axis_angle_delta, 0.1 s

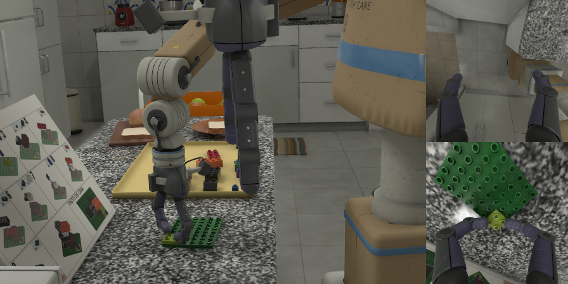R 416 -87 11, 1 0 -100, -48 88 0, 26, tips 0 -23 129, 0 20 129. L 334 426 323, 0 0 -100, 0 -100 0, 126, tips 0 75 146, 0 -74 147. Base. Camera 383 944 473, -5 -96 -26, -100 6 -4

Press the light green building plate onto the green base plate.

right position: 0.1 0.0 0.0; rotation: -0.08 1.00 -0.02 0.2; gripper: 1.1; thumb: 0.0 0.8 -0.2; index: 0.0 -1.2 -0.4
left position: 0.0 0.0 0.0; rotation: 1.00 0.04 -0.01 0.1
base: 0.0 0.0 0.0
